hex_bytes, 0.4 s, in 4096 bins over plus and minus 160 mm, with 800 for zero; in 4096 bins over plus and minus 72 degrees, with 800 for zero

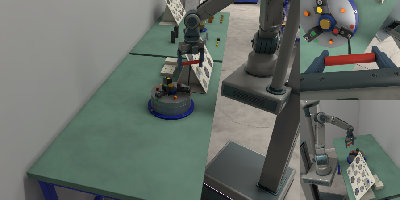R 171 589 1184, 0 100 -1, 97 0 25, 95. Base. Camera 1679, -2 55 84, 100 4 0

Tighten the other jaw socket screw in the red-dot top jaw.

8218188007E57F92B939A800800800
